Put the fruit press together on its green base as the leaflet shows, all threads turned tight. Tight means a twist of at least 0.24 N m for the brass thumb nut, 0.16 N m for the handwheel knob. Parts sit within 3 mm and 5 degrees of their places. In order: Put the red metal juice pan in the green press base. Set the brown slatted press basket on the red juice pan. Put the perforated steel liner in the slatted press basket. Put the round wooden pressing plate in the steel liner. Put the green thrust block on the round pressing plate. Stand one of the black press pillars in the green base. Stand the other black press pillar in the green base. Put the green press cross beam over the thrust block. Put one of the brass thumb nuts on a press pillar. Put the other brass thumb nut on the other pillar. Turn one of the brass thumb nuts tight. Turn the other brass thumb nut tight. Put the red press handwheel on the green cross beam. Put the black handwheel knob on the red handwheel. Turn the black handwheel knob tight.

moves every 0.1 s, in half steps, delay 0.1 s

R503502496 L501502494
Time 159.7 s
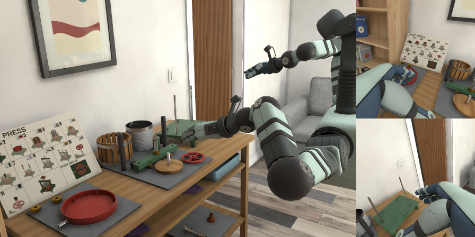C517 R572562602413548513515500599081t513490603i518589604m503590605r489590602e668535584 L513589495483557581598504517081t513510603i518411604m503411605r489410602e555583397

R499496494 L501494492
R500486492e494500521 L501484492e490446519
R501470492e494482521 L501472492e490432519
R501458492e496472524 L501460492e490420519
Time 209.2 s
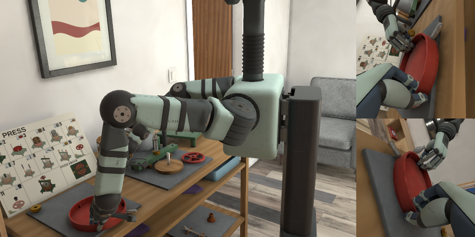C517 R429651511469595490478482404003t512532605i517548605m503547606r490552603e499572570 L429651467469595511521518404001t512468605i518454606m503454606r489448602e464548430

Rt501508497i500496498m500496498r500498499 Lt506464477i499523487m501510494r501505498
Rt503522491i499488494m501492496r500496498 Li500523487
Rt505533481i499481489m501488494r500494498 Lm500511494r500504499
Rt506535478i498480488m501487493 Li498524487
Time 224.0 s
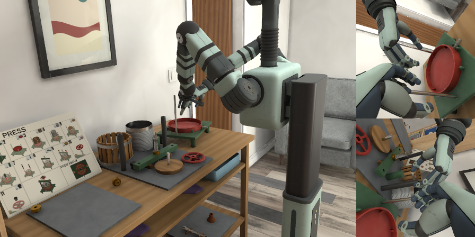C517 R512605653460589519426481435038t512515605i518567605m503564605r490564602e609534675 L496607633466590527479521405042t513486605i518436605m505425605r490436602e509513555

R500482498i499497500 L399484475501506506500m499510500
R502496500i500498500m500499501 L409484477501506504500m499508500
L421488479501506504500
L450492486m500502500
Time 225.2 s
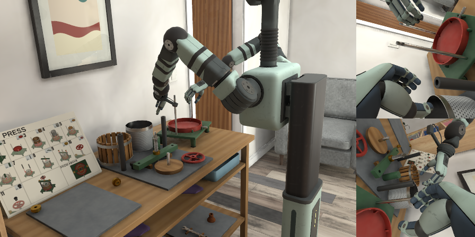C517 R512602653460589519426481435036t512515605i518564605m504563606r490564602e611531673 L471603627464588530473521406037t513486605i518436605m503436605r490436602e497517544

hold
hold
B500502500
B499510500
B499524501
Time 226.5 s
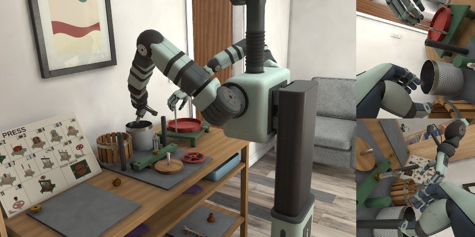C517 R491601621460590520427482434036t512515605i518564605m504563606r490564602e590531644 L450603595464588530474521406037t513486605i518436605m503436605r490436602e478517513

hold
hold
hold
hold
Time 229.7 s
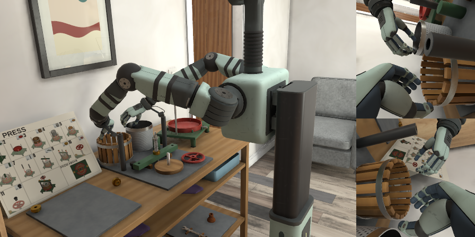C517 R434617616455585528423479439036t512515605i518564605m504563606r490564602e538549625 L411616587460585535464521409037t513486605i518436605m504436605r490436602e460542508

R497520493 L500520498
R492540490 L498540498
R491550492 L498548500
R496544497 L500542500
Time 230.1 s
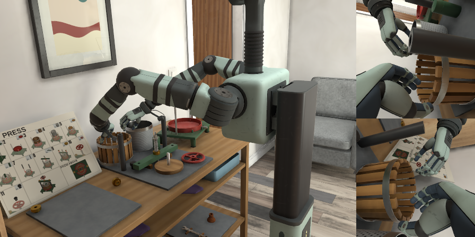C517 R433622615455585528423479439036t512515605i518564605m504563606r490564602e536553624 L411622586460585535464521409037t513486605i518436605m504436605r490436602e459546509

R502542498 L504540499
R507536497 L506536499
R506522499 L506520499
hold
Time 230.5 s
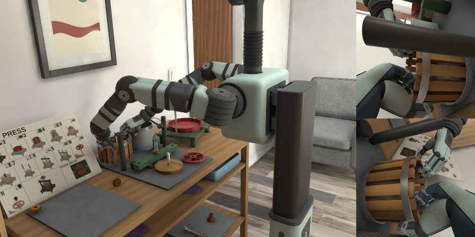C517 R432630615455585528423479439036t512515605i518564605m504563606r490564602e534559623 L410630586460585535464521409037t513486605i518436605m504436605r490436602e458553511

hold
Rt500502500i500499500m500497500r500499500 Lt500498500i500502500m500502500r500501500
Rt500505500i500495500m500494500r500495500 Lt500495500i500505500m500505500r500504500
Rt500505500 Lm500505500
Rt500505500i500495500m500494500r500495500 Lt500495500i500505500m500505500r500504500
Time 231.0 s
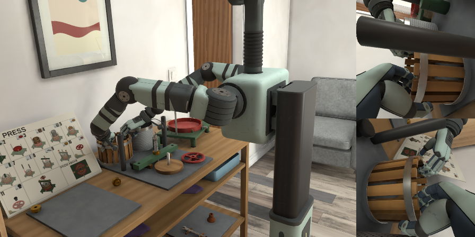C517 R432632615455585528423479439032t512517605i518562605m504561606r490563602e534560623 L411631586460585535464521409033t513484605i518438605m504438605r490437602e458553511

Rt500505500i500495500m500494500r500496500 Lt500495500i500505500m500505500r500504500
Rt500505500i500495500m500494500r500496500 Lt500495500i500505500m500505500r500504500
Rt500505500i500495500m500494500r500496500 Lt500495500i500505500m500505500r500504500
Rt500505500i500495500m500494500r500496500 Lt500495500i500505500m500505500r500504500
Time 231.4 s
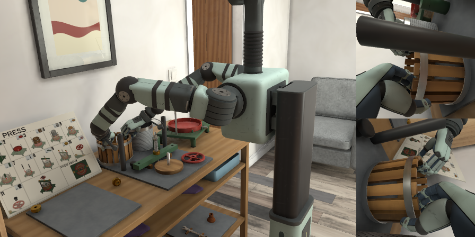C517 R432631615455585528423479439019t513523605i518556605m504553606r490557602e534560623 L411631586460585535464521409021t513478605i518444605m504445605r490442602e458553511

Rt500505500i500495500r500496500 Lt500495500i500505500m500506500r500504500
Rt500505500i500495500m500499499r500495500 Lt500495500i500505500m500503500r500499500
Rt500506500i500495500r500501500 Lt500495500i500505500m500500499
Rt500500499i500495500r500501500 Lt500498500i500505500
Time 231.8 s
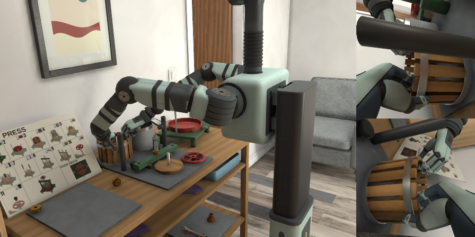C517 R432631615455585528423479439010t513527605i518550605m504550607r490553602e534560623 L411631586460585535464521409010t513472605i518450605m504449606r490445602e458553511

Rt500503499i500499500m500497499r500499499 Lt500492497i500504498m500505498r499500500
Rt502517493i499491496m500493497r500497499 Lt502478491i499512495m500510497r500502500
Rt504531485i499483491m500489495r500495498 Lt505466481i499520490m500513495r500504499
Rt506538477i499478488m500486493r500494498 Lt506464478i499522488m501514493r500505499
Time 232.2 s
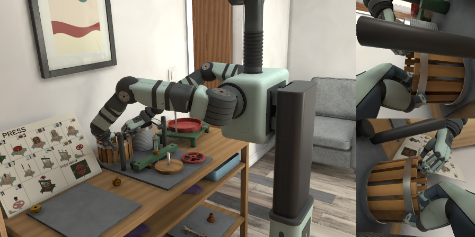C517 R432632615455585528423479439007t513529604i518548606m504550606r490554602e534560623 L411631586460585535464521409007t512470604i518452605m503449606r489444602e458553511

Rt506537478 Lm501514493r500505499
Li500522488
Lr501505499
hold
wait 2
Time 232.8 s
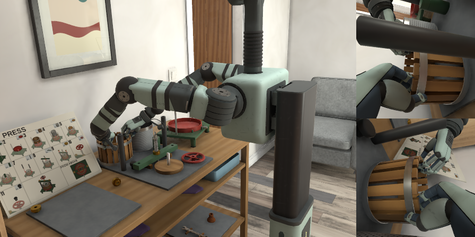C517 R432632615455585528423480439005t511531604i517547605m501550605r489553602e534560623 L411631586460585535464521409005t512468604i517452605m503449605r490446602e458553511

hold
R504494499
hold
L504496499r500506498
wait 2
R504482499 L504482499
R504466499 L502466498
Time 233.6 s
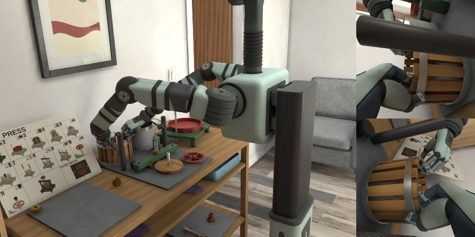C517 R432631615455585528423480439005t511531604i517547605m501550605r489553602e534560623 L411631586460585535464521409005t512468604i517452605m503449605r490446602e458553511

R504460501 L502458500
R504464501 L504462499
R504478499 L504476499
R504490499
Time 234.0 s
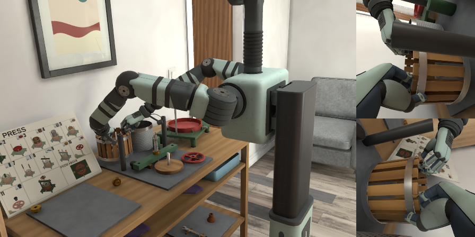C517 R432625615455585528423480439005t511531604i517547605m501550606r489553602e535555623 L411624586460585535464521409005t512468604i517453605m503449605r489446602e459548510

R504496501
L504496501
R504496501500502502500
hold
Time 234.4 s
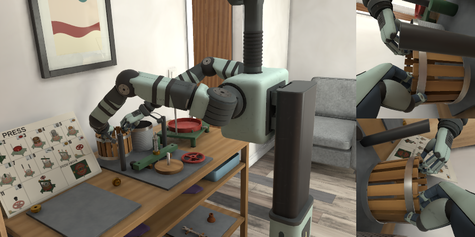C517 R432624615455585528423480439005t511531604i517547605m501550606r489553602e535554623 L410623586460585535464521409005t512468604i517453605m503449605r489446602e459547510

hold
hold
R504496499t507536479m503485493
hold
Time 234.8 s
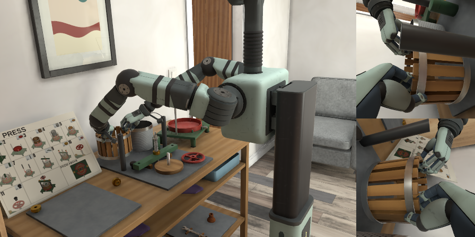C517 R432624615455585528423480439005t511531604i517547605m501550606r489553602e535554623 L411623586460585535464521409005t512468604i517453605m503449605r489446602e459547510

hold
hold
R504462499m500487493 L506462501
R504428501 L504428501
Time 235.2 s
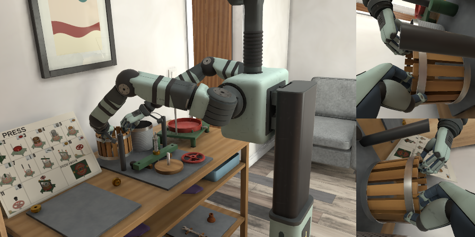C517 R432624615455585528423479439005t512531604i517547605m504549606r489553602e535554623 L411623586460585535464521409005t512468604i517453605m503449605r489446602e459547510

R504408499e514458501 L506406501t508466479e513452486
R507408497 L506406499e511458484
R504402499 L504402501
R502404500 L502404500
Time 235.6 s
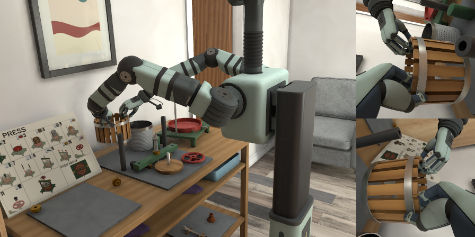C517 R432604615455585528423479439005t512531604i517547605m504550606r489553602e538544623 L411604586460585535464521409005t512469604i517453605m503450605r490446602e462536506

R500404500 L502404500
R502404500 L502404500
R504404499 L504404501
R504404499 L504402503
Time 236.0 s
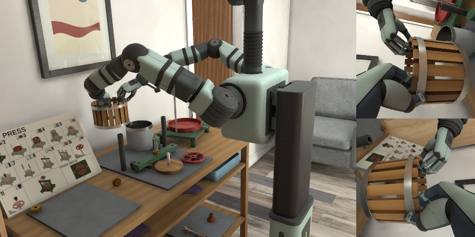C517 R432587615455585528423480439005t512531604i517547605m504550606r489553602e541533620 L411587586460585535464521409005t512469604i517453605m503450605r490446602e467527504

R504404501 L504404503
R507404503 L507404503
R519408508 L519408510
R532416516 L533414519
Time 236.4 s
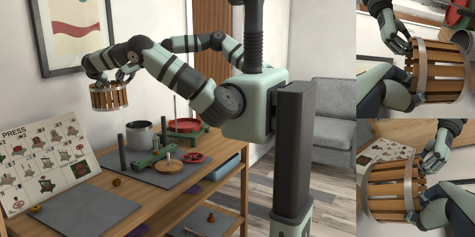C517 R433565615455585528423480439005t512531604i517547605m504549606r489553602e544525616 L411564587460585535464520409005t512469604i517453605m503450605r490446602e471520502

R553432530498502502500 L553432532502500500500
R570452540e556480535 L569450544
R579474546e563488543 L580474548
R584488549 L584486551
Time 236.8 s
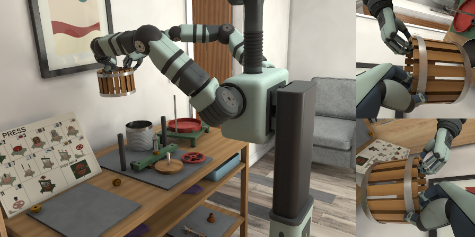C517 R444552622455585528423479440005t512531604i517547605m504549606r489553602e553518619 L422551593460585535464521409005t512469604i517453605m503450605r490446602e477513504

R583498546 L582496550500502498500
R581498544 L580496548
R580500542 L581498546
R580498542500502502500 L581498544502500500500
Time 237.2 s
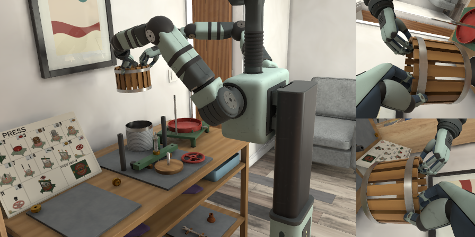C517 R461551633455585528423479440005t512531604i517547605m504549606r489553602e570516627 L439551605461585535463520409005t512469604i517453605m503450605r490446602e486508508

R576498539 L577496543e528492526
R567498533 L568496537
R537500517 L541498522
R512500502 Lt508464479i499520490m501512495r500506498
